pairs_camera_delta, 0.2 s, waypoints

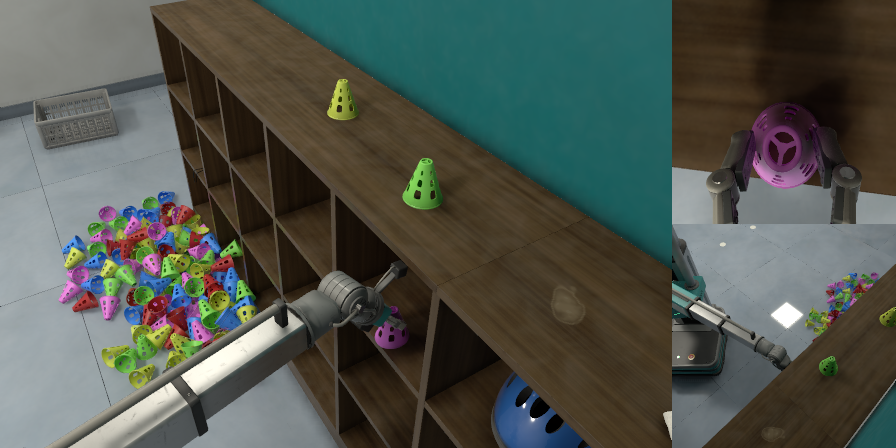R 113 187 1108, 52 33 79, 63 48 -61, 36. Camera 899, -1 -79 -62

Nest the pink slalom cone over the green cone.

position x=-23 y=+7 z=-17 rotation rx=+1.6 ry=+1.2 rz=-1.6 grip=-9
